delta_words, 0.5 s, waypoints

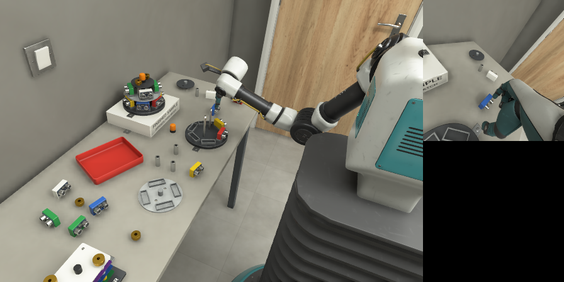R 71 648 1072, -17 98 1, 5 0 100, 37, tips 15 11 124, 15 82 125, 6 43 74, -10 40 66, -22 39 59. Base. Camera 737, 5 63 78, 100 -7 0

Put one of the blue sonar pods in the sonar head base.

R left 5 down 22 away 38 cw 17 open 1t500500500m500500500r500500500l500500500 B500500500
